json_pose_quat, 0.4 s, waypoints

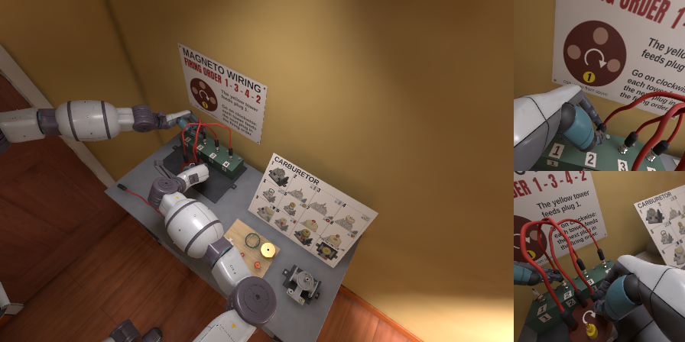R 736 309 115, 39 64 -66, 85 -53 -1, 0, tips 20 47 152, 24 76 155, 9 56 78. L 856 418 156, 35 -66 -66, -88 -48 2, 0, tips 18 -45 152, 24 -75 155, 9 -56 78. Base. Camera 454 -230 953, 45 34 -83, 68 -73 8
{"right": {"position": [0.736, 0.309, 0.115], "rotation": [0.202, -0.797, -0.442, -0.358], "gripper": 0.000, "thumb": [0.020, 0.047, 0.152], "index": [0.024, 0.076, 0.155], "middle": [0.009, 0.056, 0.078]}, "left": {"position": [0.856, 0.418, 0.156], "rotation": [0.217, 0.787, -0.460, 0.349], "gripper": 0.000, "thumb": [0.018, -0.045, 0.152], "index": [0.024, -0.075, 0.155], "middle": [0.009, -0.056, 0.078]}, "base": [0.000, 0.000, 0.000]}

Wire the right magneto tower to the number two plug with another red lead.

{"right": {"position": [0.736, 0.310, 0.118], "rotation": [0.203, -0.796, -0.443, -0.360], "thumb": [0.021, 0.046, 0.152], "index": [0.024, 0.076, 0.156], "middle": [0.009, 0.056, 0.079]}, "left": {"position": [0.855, 0.417, 0.159], "rotation": [0.217, 0.786, -0.461, 0.350], "thumb": [0.019, -0.045, 0.152]}}
